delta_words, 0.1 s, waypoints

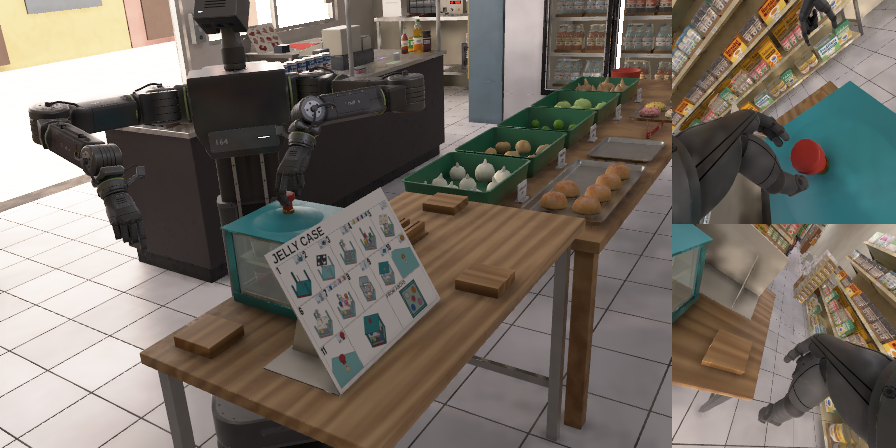R -473 534 1299, 0 100 0, 56 0 -83, 46, tips 12 -1 104, 13 79 106, 5 36 62, -8 33 55, -18 33 50. L -144 499 1441, 0 100 0, 43 0 90, 50, tips 15 -6 104, 20 -68 105, 5 -68 105, -8 -34 55, -18 -33 50. Base. Camera 763, -3 37 93, 100 8 0

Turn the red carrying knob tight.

R down 1 near 1 tipaway 0 open 1t499501500i500500500m500500500r500501499l500500500 L right 14 down 1 away 23 tipaway 0 close 6t496495500i500500500m500501501r500500499l500500500 B500500500
